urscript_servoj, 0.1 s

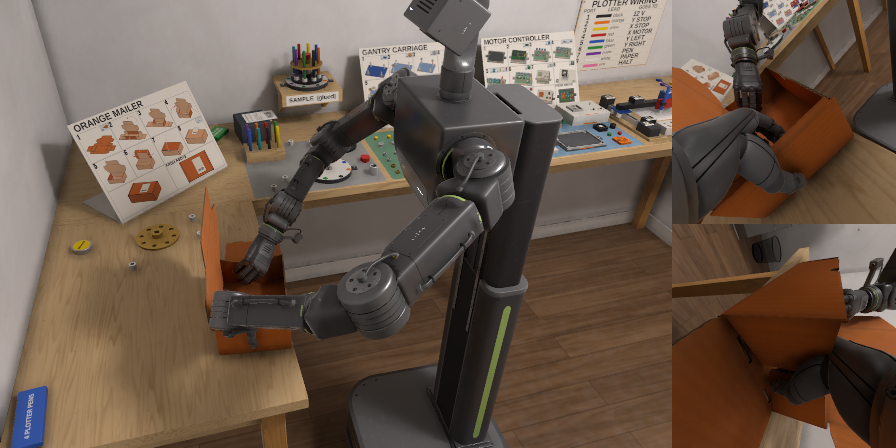R joints 34 41 -67 106 20 -35 -23, 506 -77 869, 66 -10 -74, 14 99 -1, 0, tips 13 33 104, 18 43 106, 4 43 105, -10 40 101, -23 39 91. L joints 71 37 -98 74 125 -57 -83, 500 125 887, -6 -5 -100, 20 98 -6, 46, tips 13 -11 105, 18 -69 106, 4 -71 105, -10 -64 102, -23 -64 92. Torso joints 801. Base. Camera 522 986 1769, -18 -80 -57, -98 22 1
servoj([0.5874, 0.7191, -1.1753, 1.8549, 0.3465, -0.6122, -0.3946]) # right
rq_move(255) # right
set_thumb([0.013, 0.033, 0.104]) # right
set_index([0.018, 0.043, 0.106]) # right
set_middle([0.004, 0.043, 0.105]) # right
set_ring([-0.010, 0.040, 0.101]) # right
set_little([-0.023, 0.039, 0.091]) # right
servoj([1.2461, 0.6494, -1.7144, 1.2852, 2.1877, -1.0017, -1.4493]) # left
rq_move(108) # left
set_thumb([0.013, -0.011, 0.105]) # left
set_index([0.018, -0.069, 0.106]) # left
set_middle([0.004, -0.071, 0.105]) # left
set_ring([-0.010, -0.064, 0.102]) # left
set_little([-0.023, -0.064, 0.092]) # left
set_torso([0.801])
set_base([0.000, 0.000, 0.0000])

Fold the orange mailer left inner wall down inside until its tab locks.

servoj([0.5753, 0.7141, -1.1723, 1.8418, 0.3260, -0.5928, -0.3941]) # right
set_thumb([0.016, 0.056, 0.092]) # right
set_index([0.015, 0.021, 0.094]) # right
set_middle([0.004, 0.041, 0.103]) # right
set_ring([-0.010, 0.038, 0.100]) # right
set_little([-0.022, 0.038, 0.092]) # right
servoj([1.2552, 0.5751, -1.7525, 1.1886, 2.1693, -1.0754, -1.4009]) # left
rq_move(120) # left
set_thumb([0.013, -0.016, 0.105]) # left
set_index([0.018, -0.070, 0.105]) # left
set_ring([-0.010, -0.065, 0.102]) # left
set_little([-0.023, -0.059, 0.092]) # left
set_base([0.000, 0.000, 0.0003])
